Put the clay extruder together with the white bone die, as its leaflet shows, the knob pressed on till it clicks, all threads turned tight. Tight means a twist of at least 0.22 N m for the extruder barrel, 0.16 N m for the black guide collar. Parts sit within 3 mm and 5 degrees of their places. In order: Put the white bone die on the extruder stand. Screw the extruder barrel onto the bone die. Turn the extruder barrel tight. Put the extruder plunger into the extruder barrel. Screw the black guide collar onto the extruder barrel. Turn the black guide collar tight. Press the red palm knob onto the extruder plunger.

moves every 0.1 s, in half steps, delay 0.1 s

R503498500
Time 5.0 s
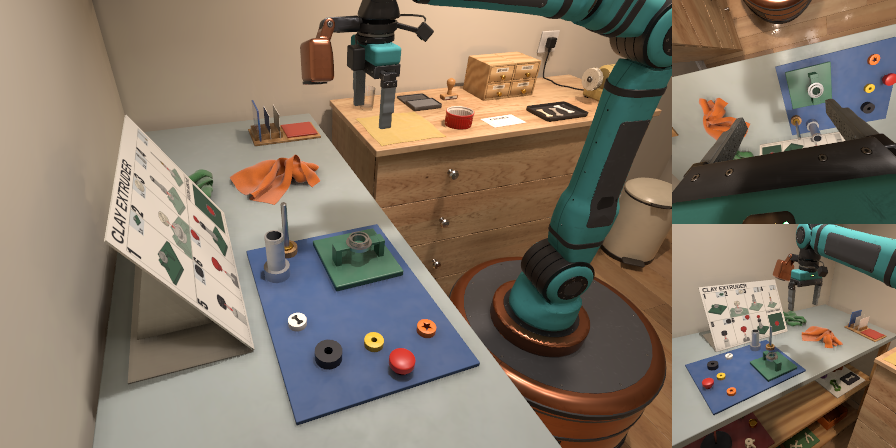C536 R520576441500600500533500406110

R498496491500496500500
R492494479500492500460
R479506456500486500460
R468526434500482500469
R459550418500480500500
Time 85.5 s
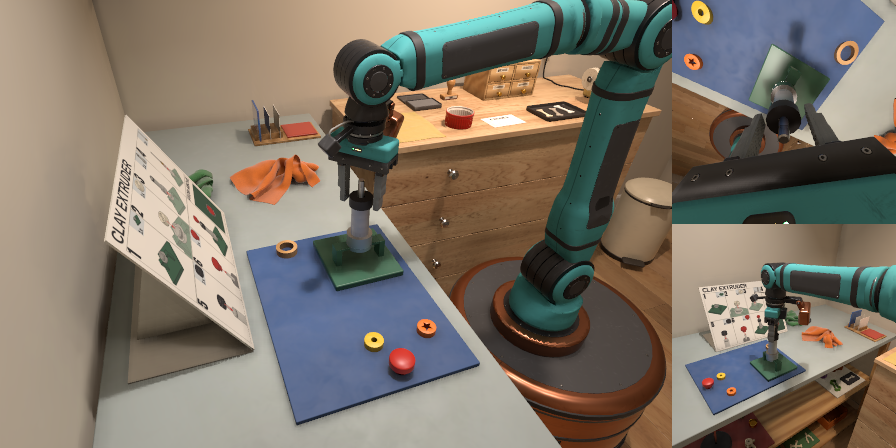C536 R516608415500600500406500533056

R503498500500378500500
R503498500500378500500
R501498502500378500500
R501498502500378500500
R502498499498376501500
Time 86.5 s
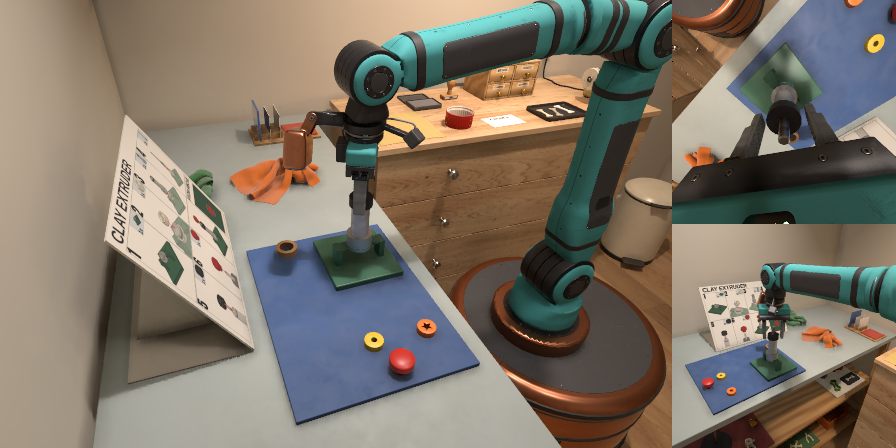C536 R515608415500600501504501400056

R503498500497378500500
R503496500497378500500
R503496500499378498500
R501498502500378500500
R501498502500378500500
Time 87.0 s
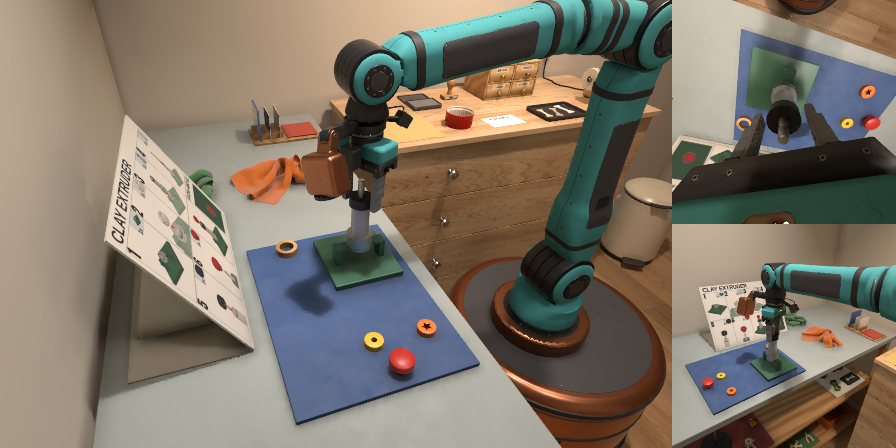C536 R516608415500600500589500455056

R501498502500378500500
R503498500499378498500
R503498500499378498500
R503498500499380498500
R501498502500396500500
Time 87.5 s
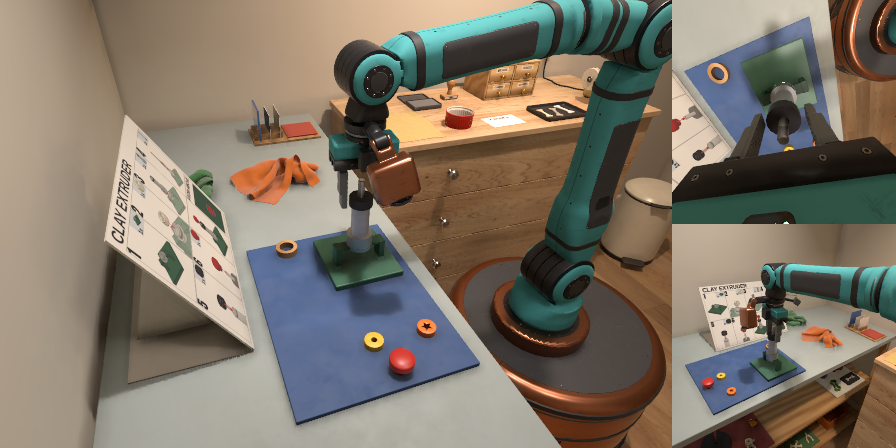C536 R516608415500600500592500540056

R500498500500418500500
R500498500500452500500
hold
R503498500500496500500
R503498500500500500460
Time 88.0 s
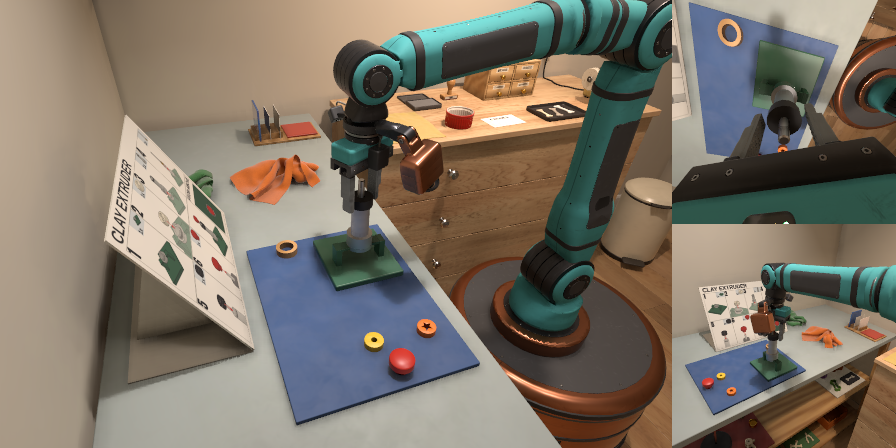C536 R516608415500600500570500571054

R503498500500500500460
R503496500500500500460
R503496500500500500490
R501496502500504500490
R501498502500524500490
R501498502500552500500
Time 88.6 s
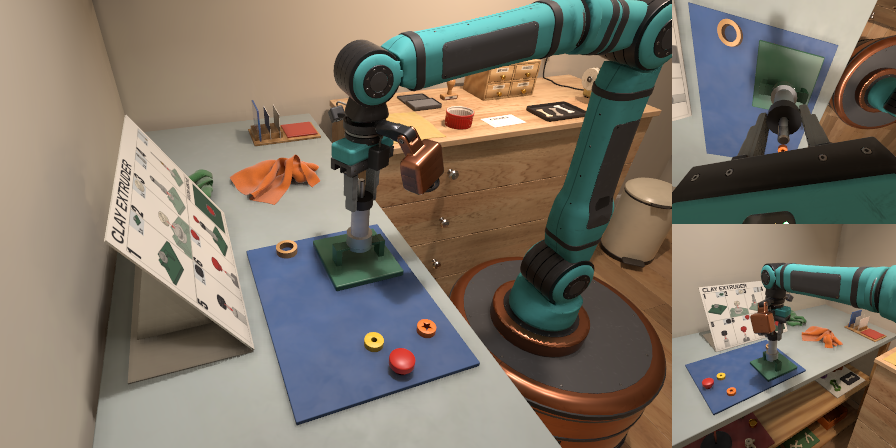C536 R516608415500600500573500568043

R503498500500582500500
R503498500500602500500
R503498500500612500500
R503498500500616500500
R501498502500618500500
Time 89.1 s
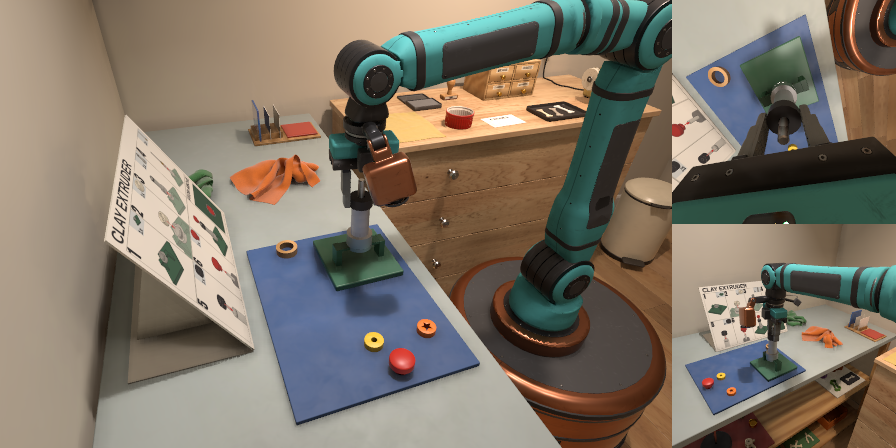C536 R516608415500600499599500488043

R501498502500618500500
R501498502500618500500
R503498500500616500500
R503498500500618500500
R503498500500618500500
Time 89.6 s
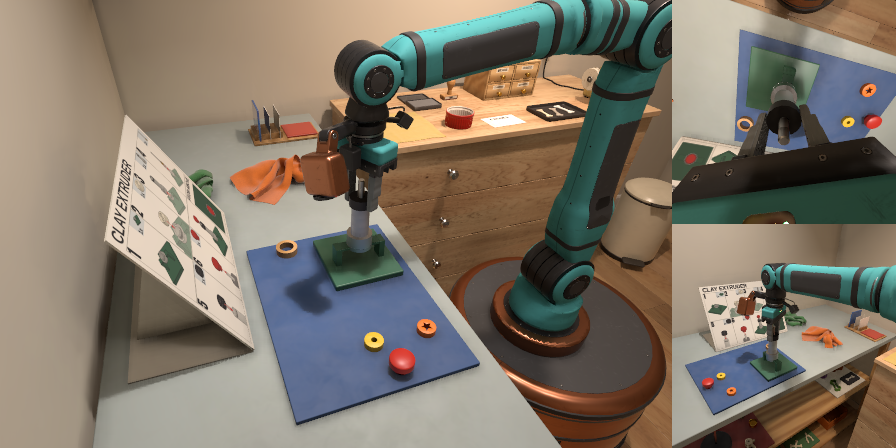C536 R516608415500600500549500413043

R501498502500618500500
R501498502500616500500
R501498502500616500500
R501498502500618500500
R503498500500618500500
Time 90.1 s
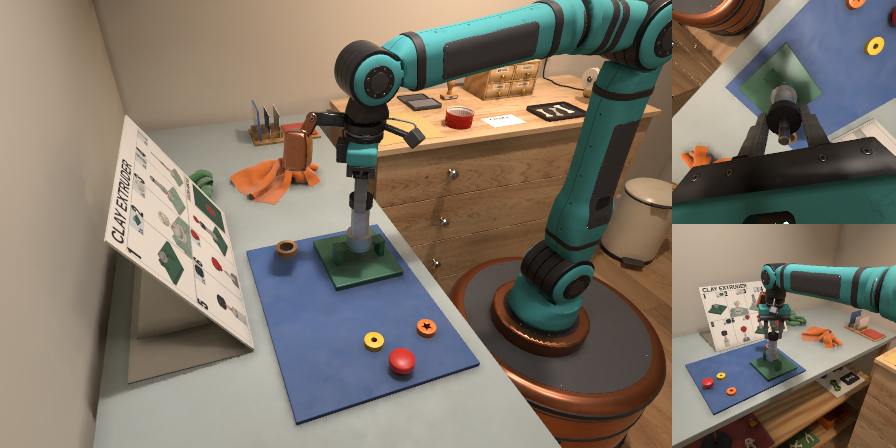C536 R516609415500600500460500409043

R503498500500618500500
R503498500500618500500
R501498502500618500500
R501498502500616500500
R501498502500614500500
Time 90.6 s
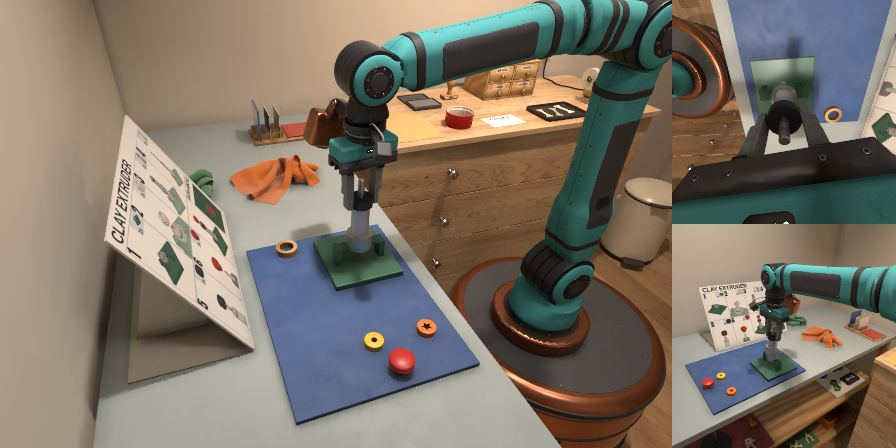C536 R516609415500600500402500478043

R501498502500604500500
R503498500500590500500
R503496500500570500500
R503496500500556500500
R501496502500542500500
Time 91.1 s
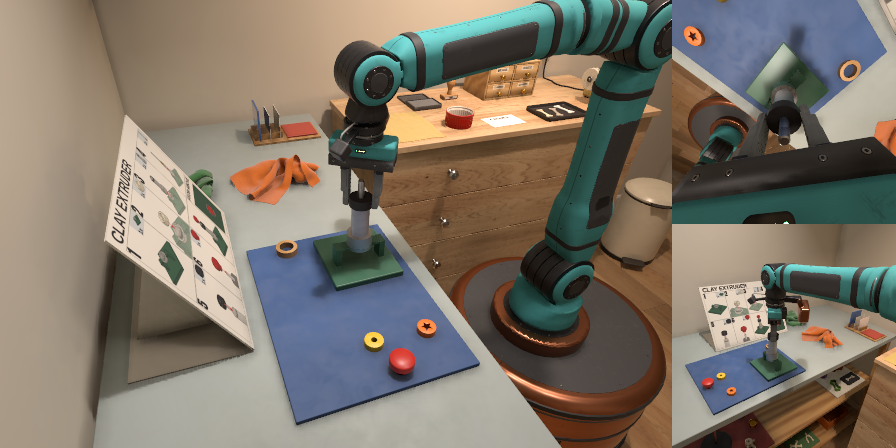C536 R516609415500600500406500535043

R501498502500532500500
R501498502500520500500
hold
hold
hold
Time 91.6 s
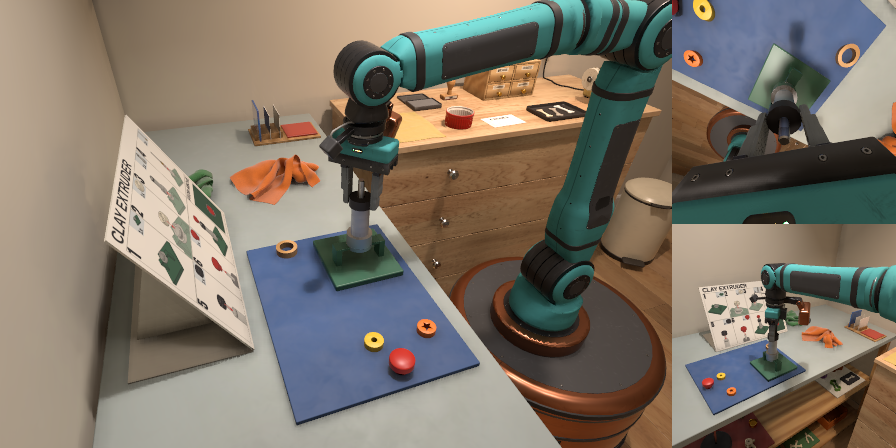C536 R516609415500600500412500547043

R503498500500504500521
hold
hold
R501496502
R501488502
R501472502
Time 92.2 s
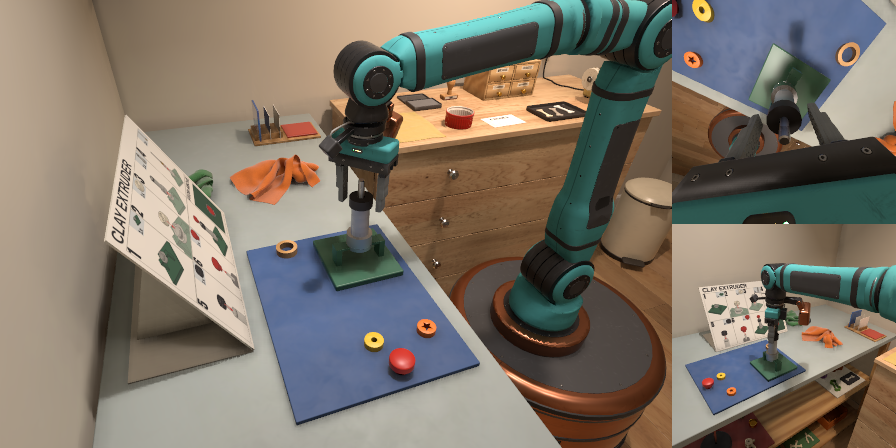C536 R516608415500600500412500548064

R503446500500498500500
R502416499500494500500
R506410481500492500503
R512428449500490500500
R519468418500488500500
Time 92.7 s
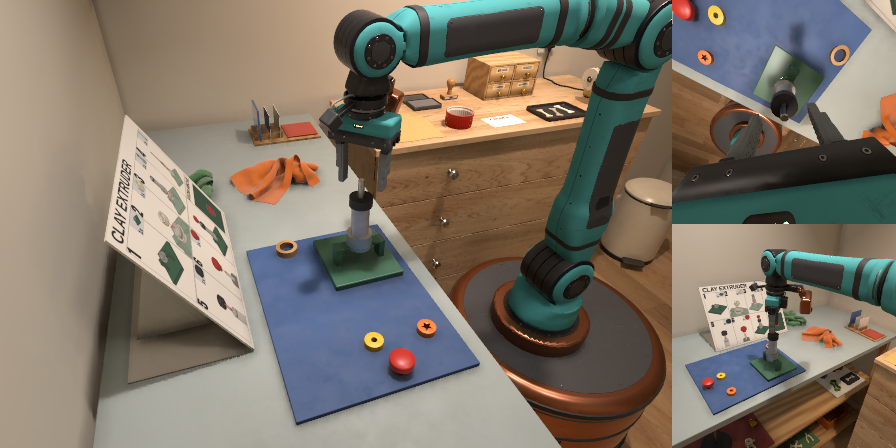C536 R516594413500600500411500545067

R522508399500488500500
R524538395500488500500
R524552395500486500500
R525558397500486500500
R525562399500486500500
